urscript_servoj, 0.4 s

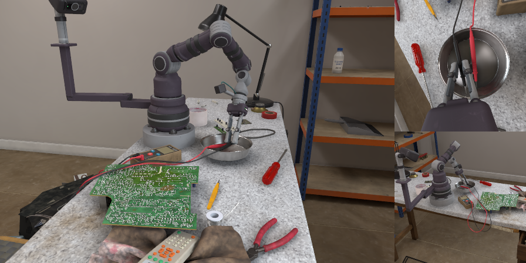R joints -70 60 51 111 82 17 101, 85 212 815, 58 -10 -81, -38 -91 -15, 10. Camera 896 275 1112, -93 -19 -32, -20 98 0
servoj([-1.2138, 1.0464, 0.8933, 1.9366, 1.4304, 0.2893, 1.7606])
rq_move(228)

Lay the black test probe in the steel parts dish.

servoj([-1.2113, 1.0829, 0.8996, 1.9288, 1.4388, 0.2595, 1.7718])
rq_move(255)
